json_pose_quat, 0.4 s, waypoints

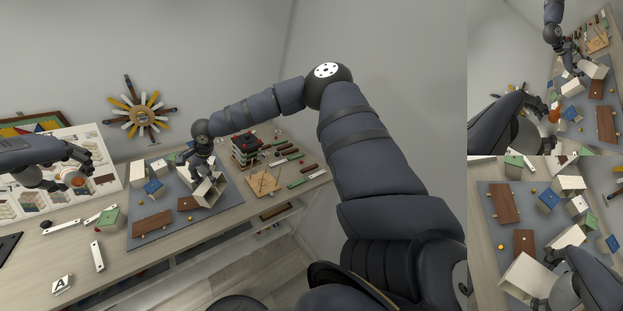R 503 -107 118, -35 -26 -90, 73 52 -44, 53, tips 15 12 124, 24 80 125, 7 80 125, -11 43 56, -22 42 51. L 471 179 324, 28 6 -96, -57 81 -12, 29, tips 15 -24 124, 24 -68 125, 7 -68 124, -10 -43 56, -22 -42 51. Base. Head -26 42. Camera 126 -36 582, 67 -32 -66, -43 -90 0
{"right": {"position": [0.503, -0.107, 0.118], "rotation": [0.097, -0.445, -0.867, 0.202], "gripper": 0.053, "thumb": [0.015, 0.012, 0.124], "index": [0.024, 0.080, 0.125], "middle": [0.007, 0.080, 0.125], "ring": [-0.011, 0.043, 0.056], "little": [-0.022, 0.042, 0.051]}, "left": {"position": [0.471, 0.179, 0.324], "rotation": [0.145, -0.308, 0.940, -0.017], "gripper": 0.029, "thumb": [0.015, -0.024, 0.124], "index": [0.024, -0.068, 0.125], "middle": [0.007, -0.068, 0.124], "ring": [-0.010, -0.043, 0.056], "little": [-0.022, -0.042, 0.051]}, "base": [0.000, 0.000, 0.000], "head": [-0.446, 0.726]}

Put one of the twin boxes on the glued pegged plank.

{"right": {"position": [0.504, -0.078, 0.125], "rotation": [0.051, -0.622, -0.764, 0.163], "gripper": 0.038, "thumb": [0.016, 0.031, 0.122], "index": [0.023, 0.071, 0.125], "middle": [0.006, 0.071, 0.124], "ring": [-0.010, 0.043, 0.056]}, "left": {"gripper": 0.014, "thumb": [0.017, -0.045, 0.119], "index": [0.023, -0.058, 0.122], "middle": [0.006, -0.059, 0.121], "little": [-0.021, -0.041, 0.052]}}
